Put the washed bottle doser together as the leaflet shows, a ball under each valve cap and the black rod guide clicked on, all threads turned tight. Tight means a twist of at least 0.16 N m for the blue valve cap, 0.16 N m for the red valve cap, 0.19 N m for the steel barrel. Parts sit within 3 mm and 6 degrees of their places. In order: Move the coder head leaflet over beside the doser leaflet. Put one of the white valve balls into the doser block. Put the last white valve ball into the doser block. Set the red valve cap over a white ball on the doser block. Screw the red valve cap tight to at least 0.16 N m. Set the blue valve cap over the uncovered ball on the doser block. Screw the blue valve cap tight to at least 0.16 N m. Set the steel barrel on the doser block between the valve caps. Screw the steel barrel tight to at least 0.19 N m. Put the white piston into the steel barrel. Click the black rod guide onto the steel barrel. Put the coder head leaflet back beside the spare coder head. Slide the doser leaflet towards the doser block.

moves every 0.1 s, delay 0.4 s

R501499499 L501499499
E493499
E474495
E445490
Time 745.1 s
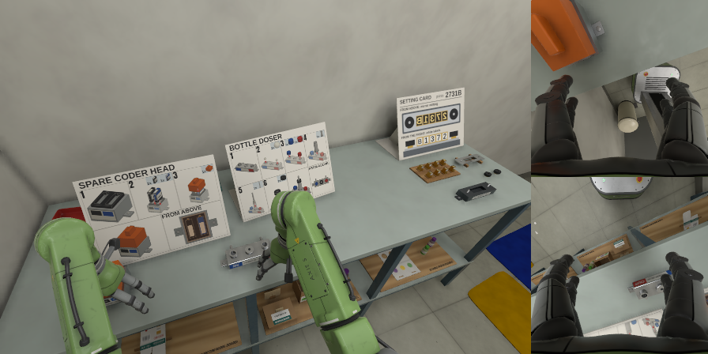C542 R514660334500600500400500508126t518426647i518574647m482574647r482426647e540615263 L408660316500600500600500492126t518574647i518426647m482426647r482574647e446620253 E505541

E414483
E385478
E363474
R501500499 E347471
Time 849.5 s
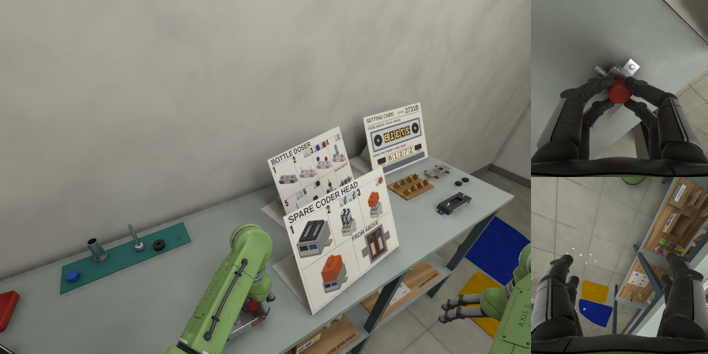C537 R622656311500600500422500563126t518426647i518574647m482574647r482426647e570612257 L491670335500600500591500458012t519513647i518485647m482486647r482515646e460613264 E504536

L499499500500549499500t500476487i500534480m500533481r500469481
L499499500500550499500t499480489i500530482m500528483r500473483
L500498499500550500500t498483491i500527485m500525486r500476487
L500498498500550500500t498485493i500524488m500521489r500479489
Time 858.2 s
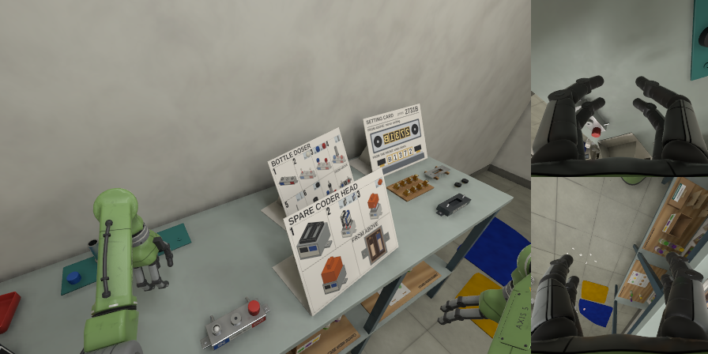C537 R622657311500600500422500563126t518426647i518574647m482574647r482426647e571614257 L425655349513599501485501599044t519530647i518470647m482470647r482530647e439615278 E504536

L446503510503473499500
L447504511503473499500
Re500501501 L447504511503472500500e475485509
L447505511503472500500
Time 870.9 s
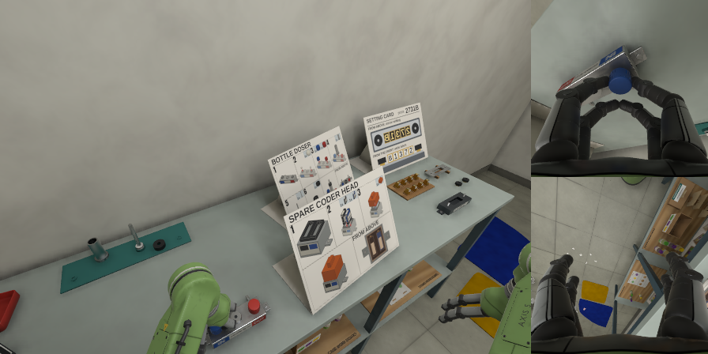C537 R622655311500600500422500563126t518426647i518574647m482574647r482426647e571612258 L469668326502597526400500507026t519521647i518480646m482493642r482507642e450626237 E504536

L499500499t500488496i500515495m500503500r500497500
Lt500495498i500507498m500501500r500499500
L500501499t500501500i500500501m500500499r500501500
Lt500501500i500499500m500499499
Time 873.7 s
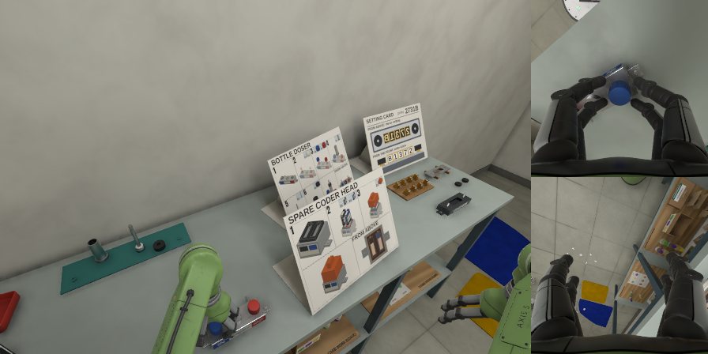C537 R622656311500600500422500563126t518426647i518574647m482574647r482426647e570613257 L468670321500600500400500507038t519527647i518473647m482474647r482526646e452625248 E504536

L499497499500483500500t500496499i500506498m500507498r500494498e500502502
L499498499500462500500t500498500i500502500m500502500r500498500e500503502
L499500499500450499500t500497499i500505499m500505499r500495499e500502501
L499500500500447499500t500501501i500498501m500498501r500502501e500500501
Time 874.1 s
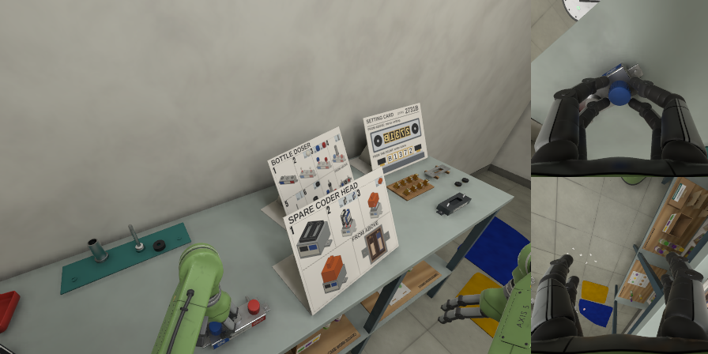C537 R622656311500600500422500563126t518426647i518574647m482574647r482426647e570613257 L468670321500600500400500507026t519521646i518479646m482479647r482521646e452625248 E504536

L499500499500447500500t500499500i500501500m500502500r500498500e500499501
L499499499500447500500t500501501i500498501m500498501r500502501e500499500
L500499499500447500500e500500500
L500500499500447500500e500500501
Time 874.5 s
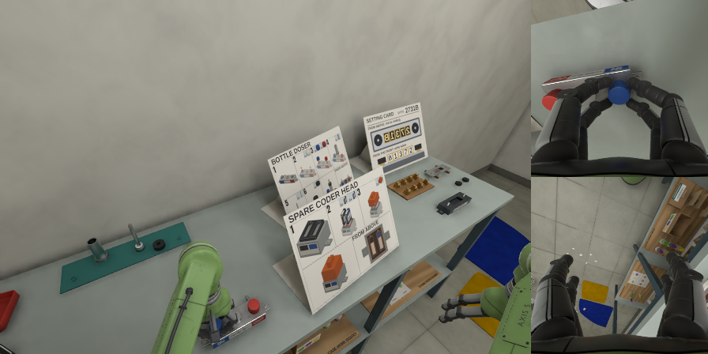C537 R622655311500600500422500563126t518426647i518574647m482574647r482426647e571612258 L468669321500600500408500460020t519518646i518482646m482482646r482518646e452625248 E504536

L499500499500447500500e500500500
L499499499500447500500e500501500
L499499499500446500500e500501500
L499500499500446500500e500500500
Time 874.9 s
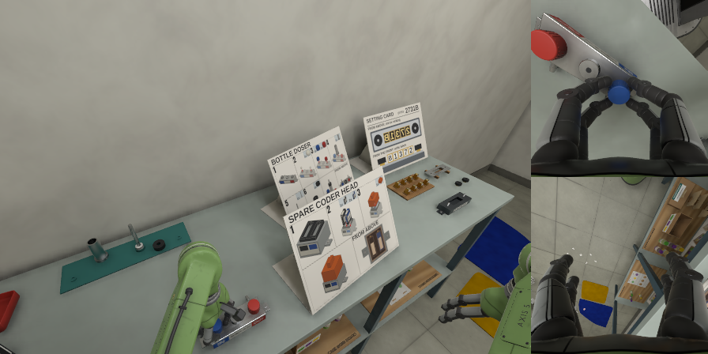C537 R622655311500600500422500563126t518426647i518574647m482574647r482426647e571613257 L468669321500600500465500406022t519519647i518481646m482482647r482518646e452625248 E504536

L499500499501447500500e500501500
L500499499501447500500e500500499
L500499499500463500500
L499500499500485500500
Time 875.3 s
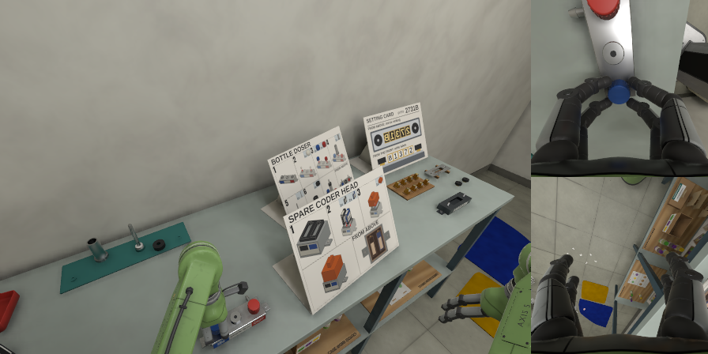C537 R622655311500600500422500563126t518426647i518574647m482574647r482426647e571613257 L468669321500600500543500410022t519519647i518481646m482481647r482519647e452625248 E504536

L499500499
hold
Lt500499500i500501500m500501500r500499500
Lt500495500i500505500m500505500r500495500
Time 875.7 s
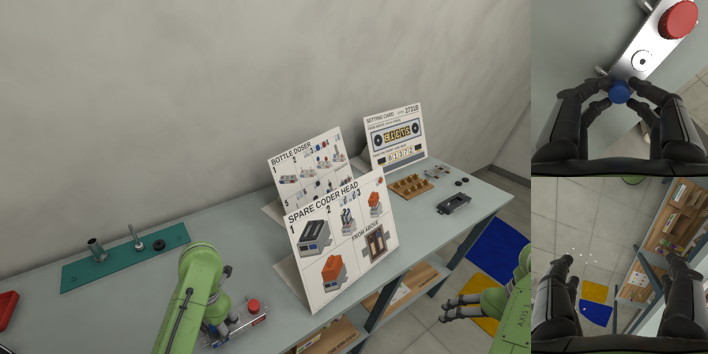C537 R622655311500600500422500563126t518426647i518574647m482574647r482426647e571613257 L468669321500600500592500460022t519519647i518481646m482481647r482519647e452624248 E504536

Lt500495500
Lt500495500i500505500m500505500r500495500
L499500499500501499500t500498500i500502500m500502500r500498500
L499500499500516500500t500496498i500505498m500506498r500495498
L499500499500537500500t500495498i500507497m500507497r500493497
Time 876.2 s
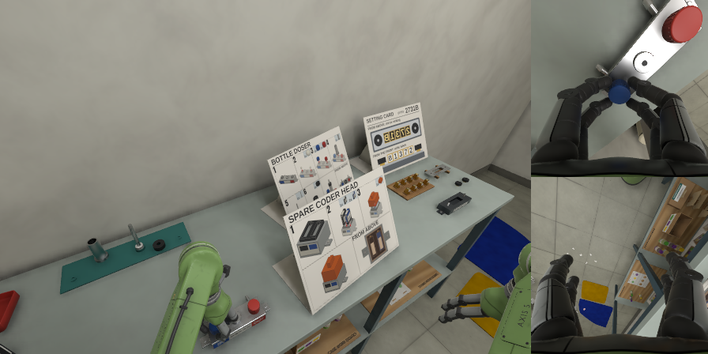C537 R622655311500600500422500563126t518426647i518574647m482574647r482426647e571613257 L468669321500600500593500462019t519517647i518482646m482483647r482518647e452624248 E504536

L499499499500549500500t500495498i500509497m500507497r500493497
L500499499500551500500t500495498i500510496m500507497r500493497
L500499499500552500500t499494498i500511496m500508497r500492497
L500499499500552500500t499493497i500512495m500510496r500491496e500501501
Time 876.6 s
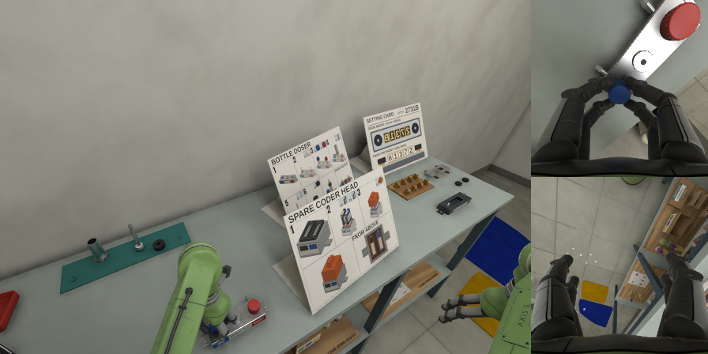C537 R622655311500600500422500563126t518426647i518574647m482574647r482426647e571613257 L468669321500600500589500454012t519513647i518486647m482487647r482513646e452625248 E504536

L499499499500552500500t499493497i500514494m500512495r500489496
L500499499500552500500t499492496m500512494r500488495
L500499499500552500500r500489495
L500499499500552500500i500514494
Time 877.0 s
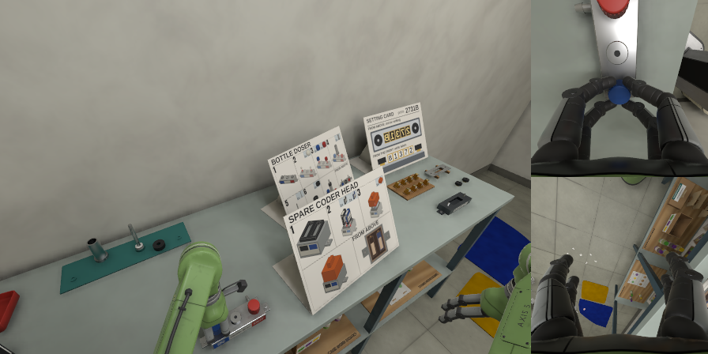C537 R622655311500600500422500563126t518426647i518574647m482574647r482426647e571613257 L468669321500600500532500405007t519511646i518488646m482490646r482510645e452628249 E504536

L500498499500551500500
L500498498500551500500
L499499498500552500500
L499499498500551500500
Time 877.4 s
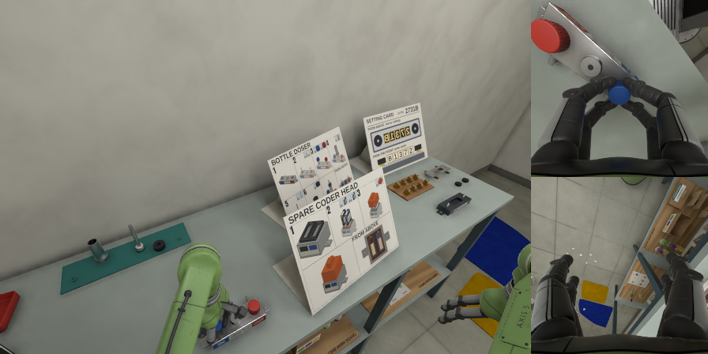C537 R622656311500600500422500563126t518426647i518574647m482574647r482426647e571613257 L468670321500600500447500415006t519510645i518489646m482490645r482510645e452631249 E504536

L499498498500551500500
L499499498500552500500
L499499498500552500500
L499498498500551500500
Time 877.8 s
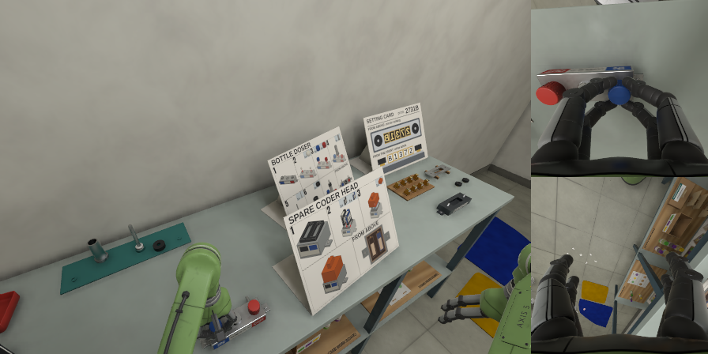C537 R622656311500600500422500563126t518426647i518574647m482574647r482426647e571613257 L468670321500600500403500476006t519510645i518489645m482490645r482510645e453634250 E504536

L499499498500552501500
L499499498500552501500
L499498499500551500500
L499498499500551500500m500510496
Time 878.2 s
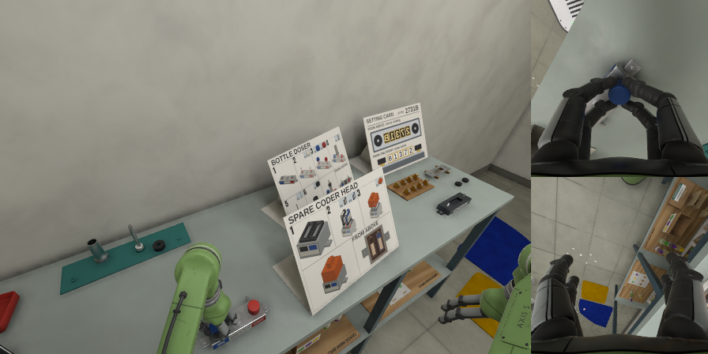C537 R622656311500600500422500563126t518426647i518574647m482574647r482426647e570613257 L468670321501600500410500543006t519510645i518489645m482490645r482510645e453635251 E504536

L499498499501552500500
L499499499501552500500
L499499499500551500500
L499498499500551500500
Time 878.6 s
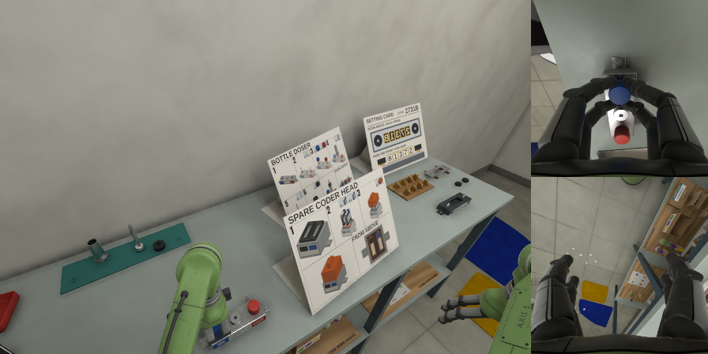C537 R622656311500600500422500563126t518426647i518574647m482574647r482426647e570613257 L468670321500600500466500594006t519511645i518489645m482491645r482510645e453635251 E504536

L499498499500552500500
L499499499500551500500
L499498499500536500500
L499498499500516500500
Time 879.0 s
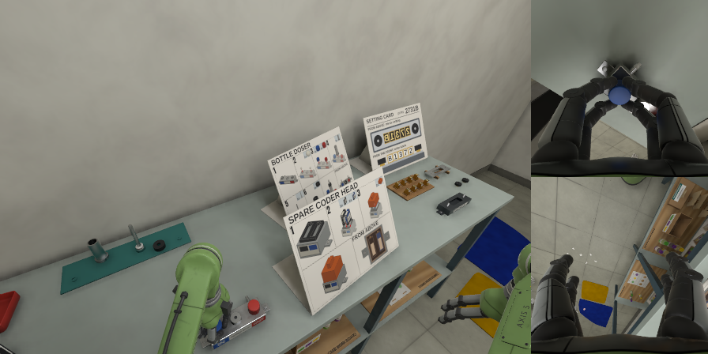C537 R622656311500600500422500563126t518426647i518574647m482574647r482426647e570613257 L468670321500600500551500586006t519511645i518489645m482491645r482510645e453635251 E504536

Lt499494498i500510496m500507497r500492497
Lt499496498i500508496m500506497r500494497
Lm500506498
hold
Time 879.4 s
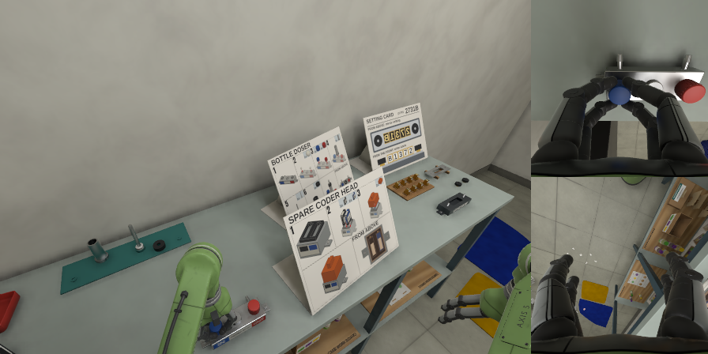C537 R622656311500600500422500563126t518426647i518574647m482574647r482426647e571613257 L468670321500600500590500543006t519511645i518489645m482491645r482510645e453635251 E504536

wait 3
L499497499t500496499i500505498m500504499r500495499
Lt500499500i500501500m500501500r500499500
L500498500501499500500t500501500i500499500m500499500r500501500
L500498500501495500500t500501499m500499499r500501499
L499498499500477500500t500502499i500499499m500498499r500502499
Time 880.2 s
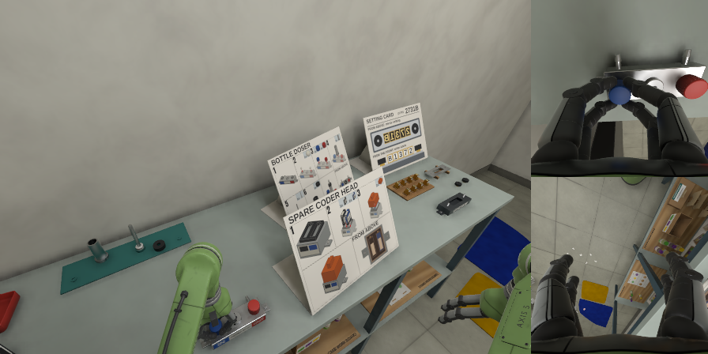C537 R622656311500600500422500563126t518426647i518574647m482574647r482426647e571613257 L468670321500600500591500540007t519512645i518489645m482490646r482511645e453635251 E504536

L499499499500459499500t500503500i500498500m500498500r500503500
L499500499500450499500t500503500i500497500m500498500r500503500
L500500499500448500500i500497500r500503500
L500500499500448500500
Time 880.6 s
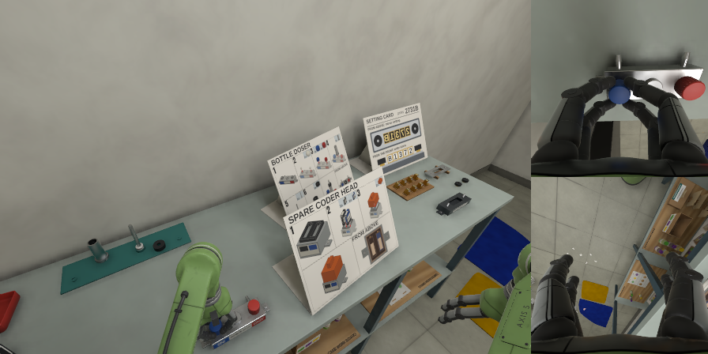C537 R622656311500600500422500563126t518426647i518574647m482574647r482426647e570613257 L468669322500600500584500554011t519514645i518487646m482487646r482513645e453634251 E504536

L499500499500448500500i500499500r500500499
L499499499500448500500m500498500r500500501
L499499499500448500500t500501501i500499501m500497500r500501501
L500500499500448500500i500498501r500502501
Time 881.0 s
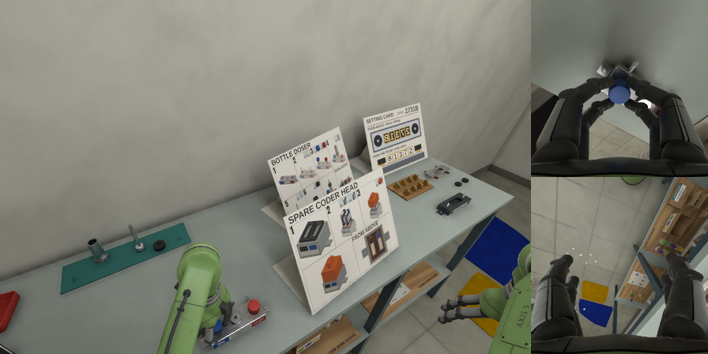C537 R622656311500600500422500563126t518426647i518574647m482574647r482426647e571613257 L468670322500600500533500595017t519517645i518484646m482485646r482516645e452631250 E504536

L500500499500448500500t500502501r500502501e500494499
L499499499500449500500m500499500e500500500
L499499500501449500500e500501500
L499499499500448500500e500500500
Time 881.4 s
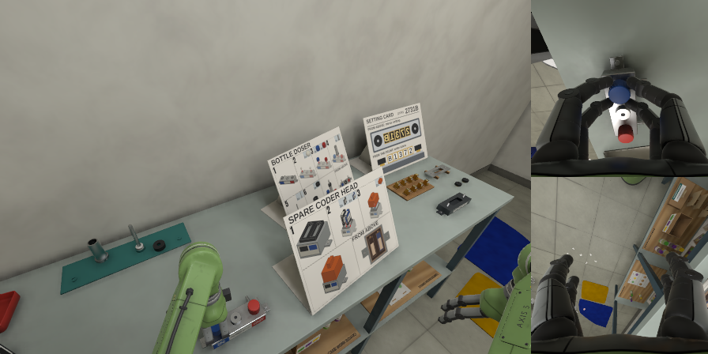C537 R622656311500600500422500563126t518426647i518574647m482574647r482426647e571613257 L468669322500600500456500590019t519517646i518483646m482483646r482517646e452626249 E504536

L500499499500448499500e500500500
L499500499500448499500e500500500
L499500499500448500500e500500500
L499500499500448500500m500499500e500500501
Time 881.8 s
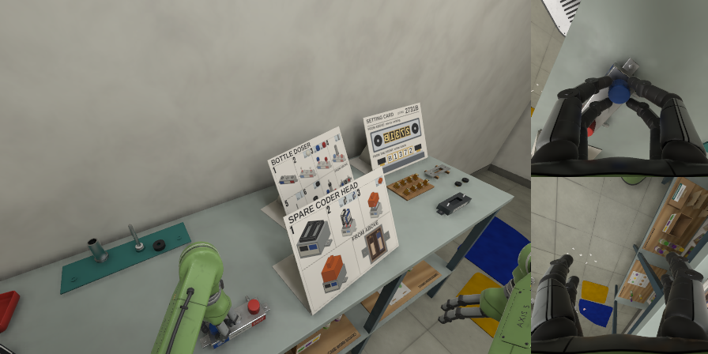C537 R622656311500600500422500563126t518426647i518574647m482574647r482426647e571613257 L468669322500600500405500532021t519519647i518482647m482482646r482518647e452624248 E504536

L500500499500448500500e500500501
L500499499500448500500e500500501
L499499500500448500500e500500501
L499499499500447500500e500501500
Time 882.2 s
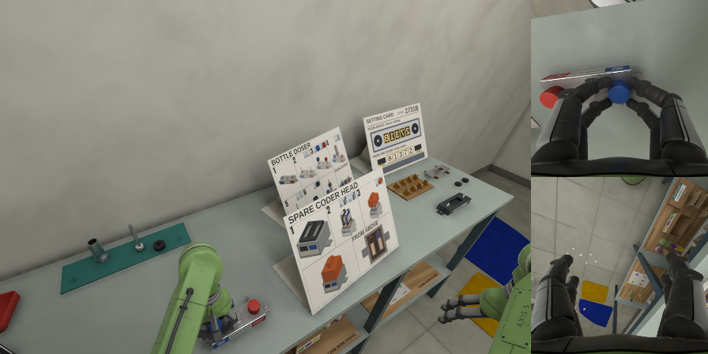C537 R622656311500600500422500563126t518426647i518574647m482574647r482426647e571613257 L468669322500600500410500456021t519519647i518482647m482482646r482518647e452624248 E504536

L499499499500447500500e500500500
L499500499501448500500e500500499
L499500499501448500500e500500500
L500500499500448500500e500501501
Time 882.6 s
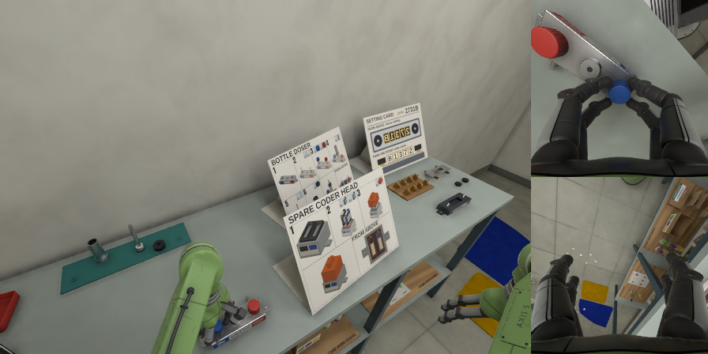C537 R622656311500600500422500563126t518426647i518574647m482574647r482426647e571613257 L468669322500600500468500405021t519519647i518482647m482481646r482518647e452624248 E504536

L500499499500452500500e500500501
L499499499500470500500
hold
hold
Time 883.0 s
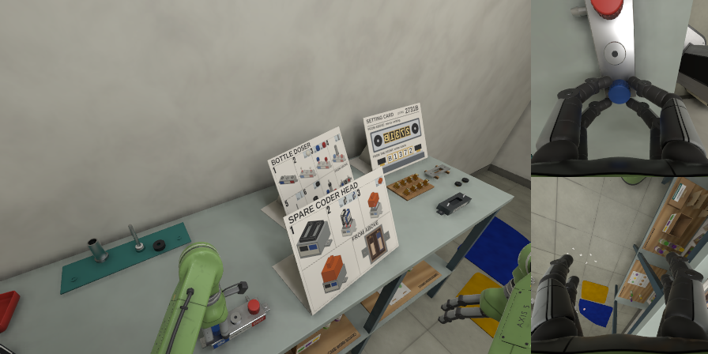C537 R622656311500600500422500563126t518426647i518574647m482574647r482426647e571613257 L468669322500600500554500416021t519519647i518482647m482481646r482518647e452624248 E504536

hold
hold
hold
L500501499
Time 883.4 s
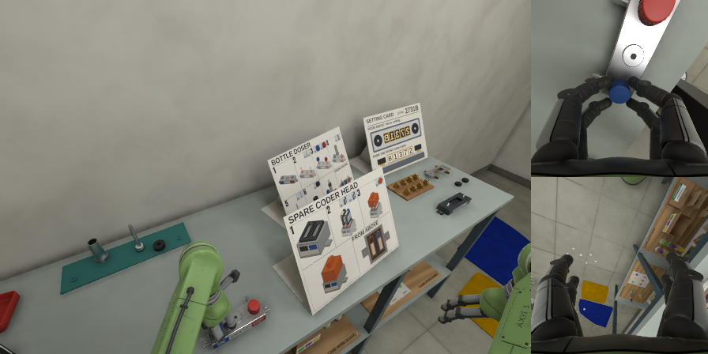C537 R622656311500600500422500563126t518426647i518574647m482574647r482426647e571613257 L468669322500600500574500433021t519519647i518482647m482481646r482518647e452624248 E504536

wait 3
Lt500495500i500505500m500504500r500495500
hold
L499500499t500495500i500505500m500504500r500495500
L499500499500504499500t499496500i500504500m500504500r500496500
L499500499500522499500i500501500m500504500
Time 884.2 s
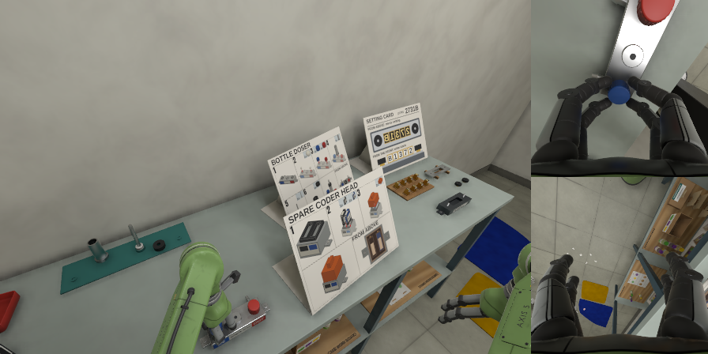C537 R622656311500600500422500563126t518426647i518574647m482574647r482426647e571613257 L468670321500600500574500432021t519519647i518482647m482481646r482518647e452624248 E504536

L499500499501542500500i500503499m500502500r500497499
L499500499501550500500t500495497i500509496m500506497r500492496
L499499499500551500500t500492496i500514494m500512495r500486494
L499499500500552500500t500491495i500516493m500513494r500485493
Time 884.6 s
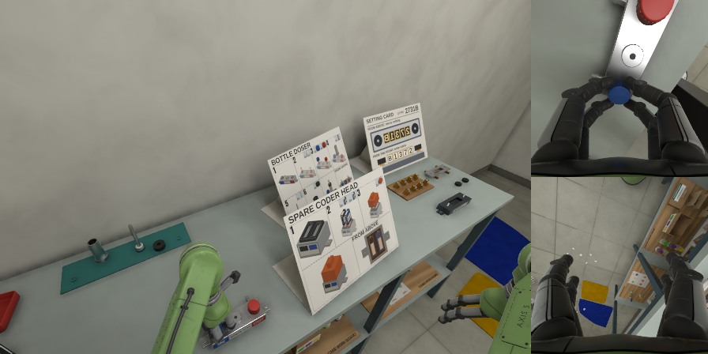C537 R622656311500600500422500563126t518426647i518574647m482574647r482426647e571613257 L468670321500600500572500431011t519513647i518486647m482485646r482513647e452624248 E504536

L499499500500552500500t500491496m500513494r500485493e500502502
L499499499500552500500e500499501
L499499499500552500500m500512495e500498500
L500498499500552500500i500515494r500485494e500498500
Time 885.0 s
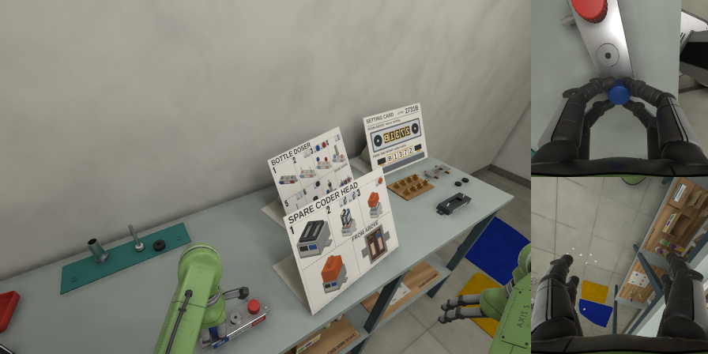C537 R622656311500600500422500563126t518426647i518574647m482574647r482426647e570613257 L468670321500600500512500401007t519510646i518488646m482488646r482511646e452628249 E504536

L500498499500552500500t499492497m500513495
Re500501500 L500499499500552500500e500500501
L499499499501551500500e500499500
L499499499501552500500e500500500
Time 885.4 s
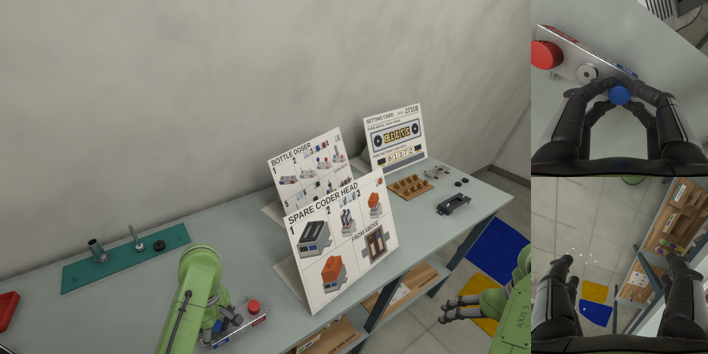C537 R622656311500600500422500563126t518426647i518574647m482574647r482426647e570613257 L468671321500600500430500428004t519509645i518489646m482489645r482511646e452629249 E504536

L499499499500552500500e500500501
L499499499500552500500i500513494m500511495r500486494e500499501
L499499499500552500500t499493498i500513495m500510496r500487495e500499500
L500499499500552500500t499494497i500512495
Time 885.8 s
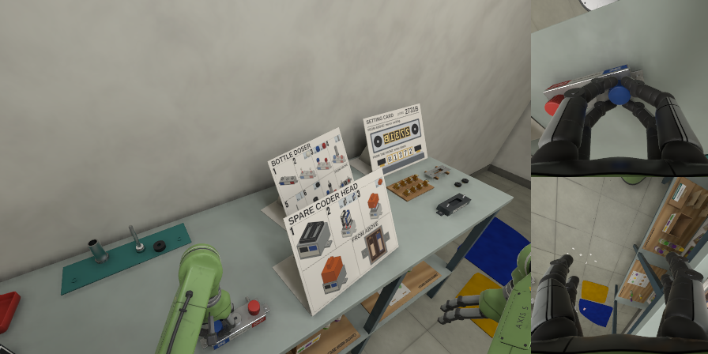C537 R622657311500600500422500563126t518426647i518574647m482574647r482426647e571614257 L468671321500600500401500488003t519509645i518490646m482490645r482511646e452629249 E504536

L500499499500552500500t499494497m500509496
L499499499501552500500t499495498i500510496m500508497r500489496
L499499499501552500500m500507497r500490496
L500499499500552500500i500509496
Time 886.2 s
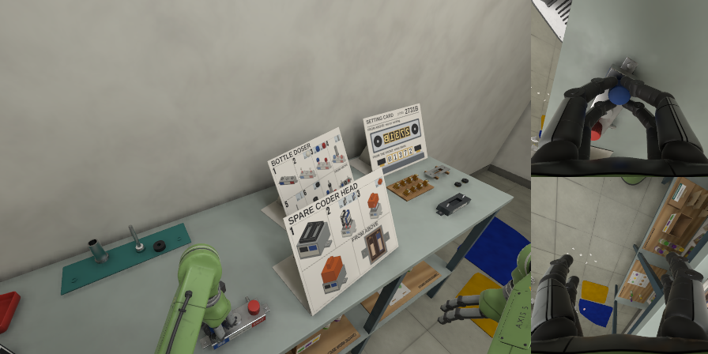C537 R622657311500600500422500563126t518426647i518574647m482574647r482426647e571614257 L468671321500600500428500569004t519509646i518489646m482489646r482511646e452630249 E504536

L500499499500551500500t499496499i500509497m500506498r500490497
L500499499500551500500i500508497r500491497
L500499499500552500500i500507497m500505498r500492497
L499500499500552500500t499497499i500506498m500504499r500494498
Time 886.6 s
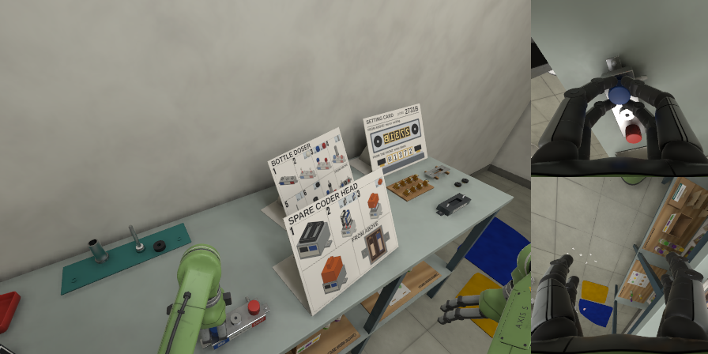C537 R622657311500600500422500563126t518426647i518574647m482574647r482426647e570614257 L468671321500600500499500600004t519509646i518489646m482489646r482512646e452633250 E504536

L499500499500548500500t499498499i500505498m500502499r500495498
L499499499500530500500t500499499i500504498m500502499r500496498
Li500503499m500502499r500496499
Lt500499499m500501499r500497499
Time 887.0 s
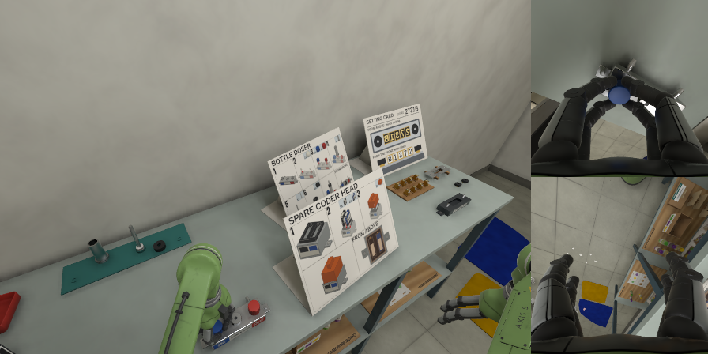C537 R622657311500600500422500563126t518426647i518574647m482574647r482426647e571614257 L468671321500600500570500572005t519509646i518488647m482488646r482511647e453636251 E504536

L499499499500500500500t499498499i500505498m500503499r500495498
Lt499497499i500507498m500505499r500493498
Li500506498r500494498
Lt500500499i500503499m500502499r500497499
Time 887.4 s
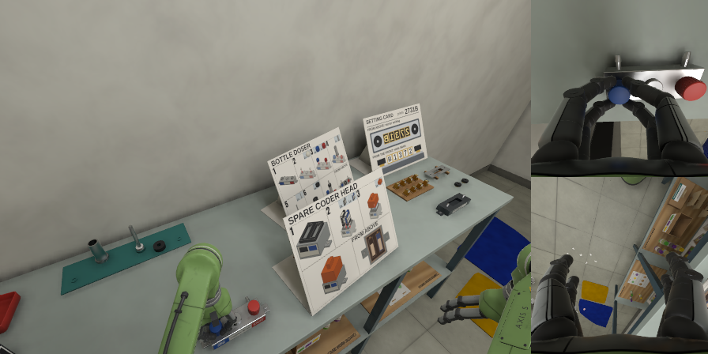C537 R622657311500600500422500563126t518426647i518574647m482574647r482426647e570614257 L468671322500600500591500542006t519510646i518488647m482487646r482512647e453636251 E504536

Lt500505500i500497499m500497499r500503499
L499500499500499500500t500508501i500493500m500494500r500507500
L500499499500495500500t499508501i500493500m500494501r500507500
L500499498500478500500m500495501
L499500498500459500500t500501500m500498500r500502500
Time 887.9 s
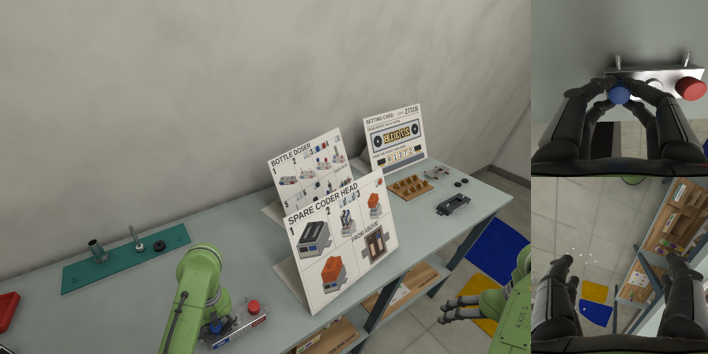C537 R622657311500600500422500563126t518426647i518574647m482574647r482426647e570614257 L468671322500600500591500542008t519512646i518488647m482487646r482513647e453636251 E504536

L499500499501449500500
L499500499501448500500
L499500499500448500500
L499499500500449500500
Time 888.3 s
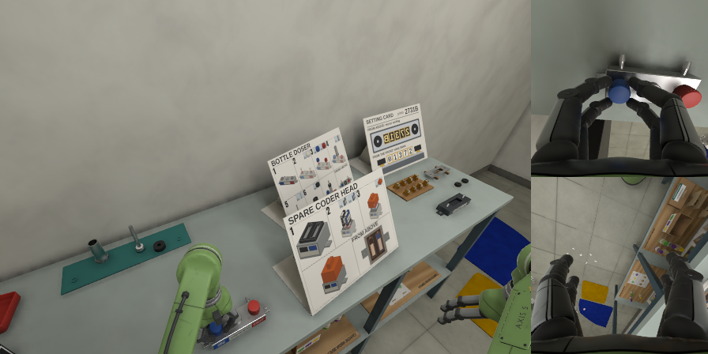C537 R622657311500600500422500563126t518426647i518574647m482574647r482426647e570614257 L468671321500600500572500570023t518519647i518481647m482481647r482519647e452634251 E504536

L500499500500448500500
L500500499500448500500
L500500499500449500500
L499499499501449500500
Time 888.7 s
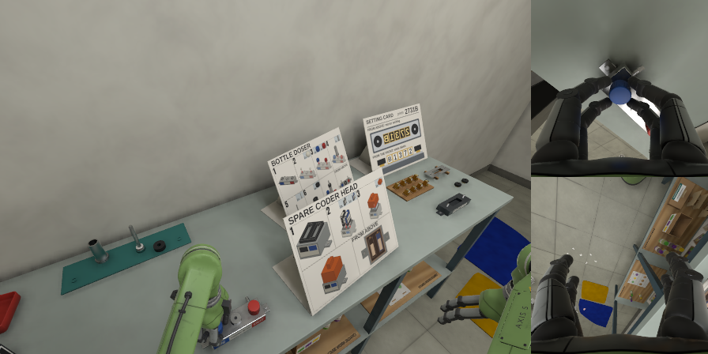C537 R622657311500600500422500563126t518426647i518574647m482574647r482426647e571614257 L468671321500600500511500599022t519519647i518481647m482481647r482519647e452631249 E504536

L499499499501448500500e499494498
L499500499500448499500e500500500
L500500499500448499500e500501501
L499499499500448500500e500501500
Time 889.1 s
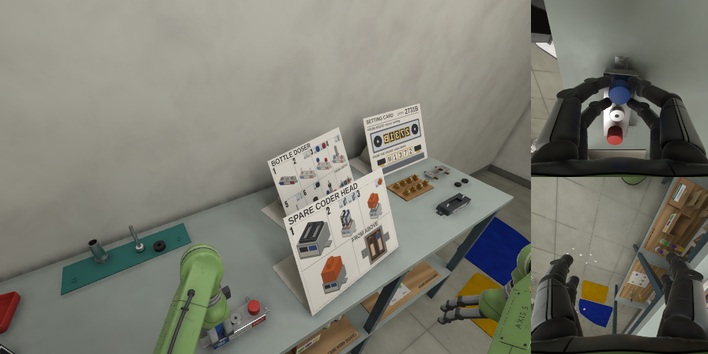C537 R622657311500600500422500563126t518426647i518574647m482574647r482426647e571614257 L468671322500600500431500572022t519519647i518481647m482481647r482519647e452625248 E504536

L499499499500448500500e500500500
L499500499500448500500e500499500
L499500499500448500500e500500501
L500499499500448500500e500501501
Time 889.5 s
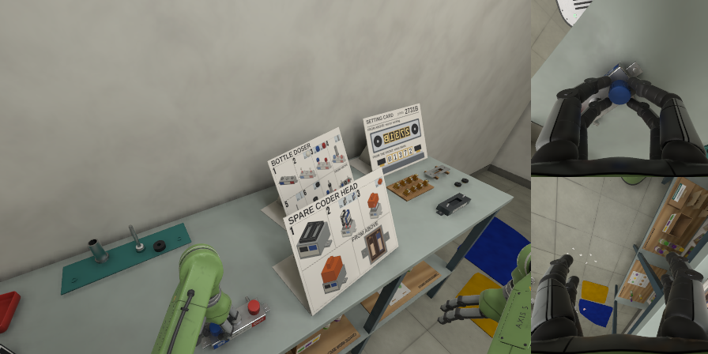C537 R622657311500600500422500563126t518426647i518574647m482574647r482426647e571614257 L468671321500600500401500511022t519519647i518481647m482481647r482519647e452625248 E504536

L500499499500448500500
Re500499500 L499499499500448500500e500500500
L499500499500449499500e500503500
L499500500501449499500e500500500
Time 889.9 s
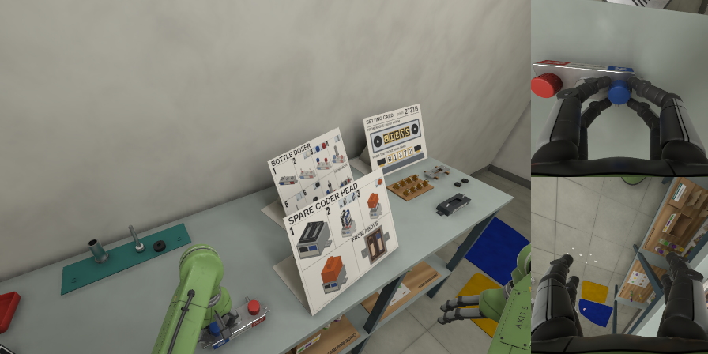C537 R622657311500600500422500563126t518426647i518574647m482574647r482426647e571614257 L468671321500600500422500437022t519519647i518481647m482481647r482519647e452625248 E504536

L499500499500448500500e500499500
L500500498500448500500e500501501
L500499499500448500500e500500500
Re500499500 L499499499500451500500e500502501
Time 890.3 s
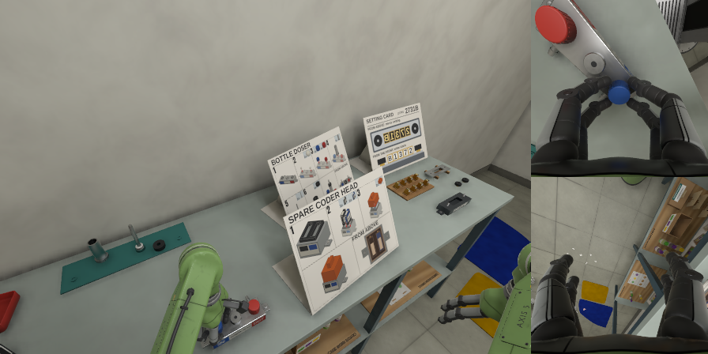C537 R622656311500600500422500563126t518426647i518574647m482574647r482426647e570613257 L468670322500600500499500400022t519519647i518481647m482481647r482519647e452624248 E504536

L499500499500469500500
hold
hold
hold
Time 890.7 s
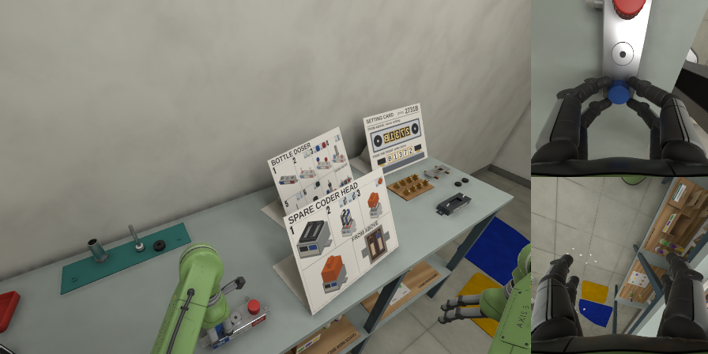C537 R622656311500600500422500563126t518426647i518574647m482574647r482426647e570613257 L468670321500600500562500422022t519519647i518481647m482481647r482519647e452624248 E504536

Lt500494500i500505500m500505500r500494500
hold
L499499499500501500500t500494500i500505500m500505500r500494500
L499499499500505500500t500499500m500502500r500498500
L499500499500522500500t500495498i500506498m500506498r500494498
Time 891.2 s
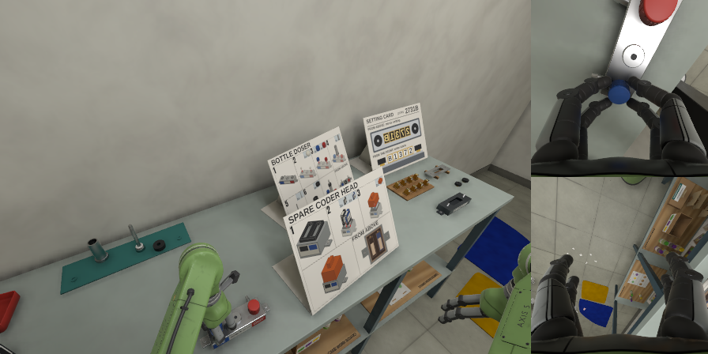C537 R622656311500600500422500563126t518426647i518574647m482574647r482426647e570612257 L468670321500600500575500434020t519517647i518482647m482482647r482518647e452624248 E504536

L499500499500541500500t500492496i500511495m500511495r500489495
L500499499500550500500t500492496i500513494m500511495r500488494
L500499499500552500500t499493497i500513495m500510496r500489495
L500499499500552499500t499492497i500514494m500512495r500489495
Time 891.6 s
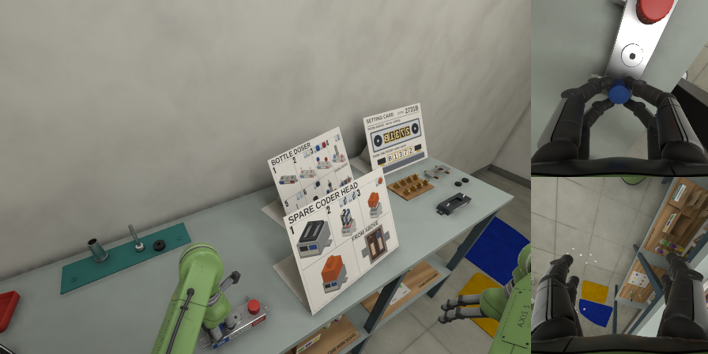C537 R622656311500600500422500563126t518426647i518574647m482574647r482426647e570612257 L468670321500600500570500428012t519513647i518485647m482486647r482513647e452624248 E504536

L500498499500552499500i500514494r500488495e500502501
L500498499500552500500
L500499499500552500500t499492496e500501501
L500499499500552500500e500499500
